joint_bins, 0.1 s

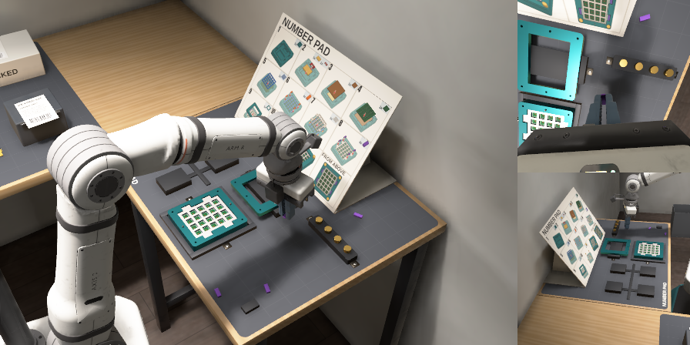R joints -15 7 107 2 59 -14, 508 128 72, 10 6 -99, 47 -88 0, 7. Torso joints 252. Camera 134 -634 985, 27 67 -69, 93 -38 0

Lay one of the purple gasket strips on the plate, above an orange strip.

118 118 140 125 123 147 0 128
